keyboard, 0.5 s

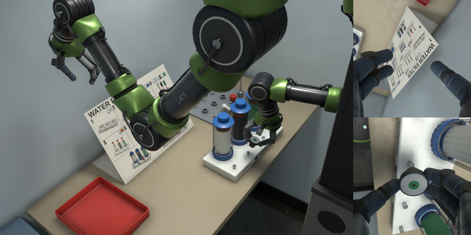R 231 852 972, -27 94 20, -84 -33 43, 28, tips 0 -22 145, 12 23 146, -12 23 146. L -308 516 904, 11 98 18, -96 6 28, 49, tips 0 34 146, 12 -33 146, -12 -32 147. Base. Camera 1774, -4 60 80, 100 6 0

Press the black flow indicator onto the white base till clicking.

R> a11 f15 w13 i2 q44 l10 x15
